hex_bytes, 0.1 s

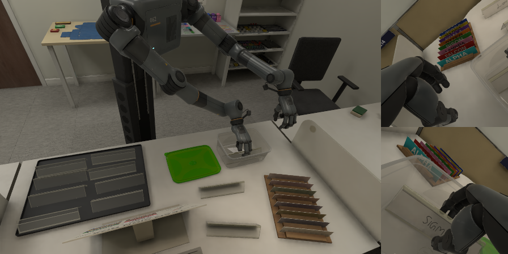R 319 774 683, 7 98 -18, 29 -19 -94, 43, tips 16 17 123, 26 77 125, 6 77 124, -13 40 67. L 490 644 764, 1 100 0, -30 1 95, 41, tips 17 -18 124, 26 -75 125, 6 -76 125, -15 -76 121. Base. Camera 814, 5 68 73, 100 -7 0

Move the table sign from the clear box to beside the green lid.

7FF7E47F18508037F38C180080080080080080080080080080080080080080080080080080093D800800800800800800800800800800800800800800800
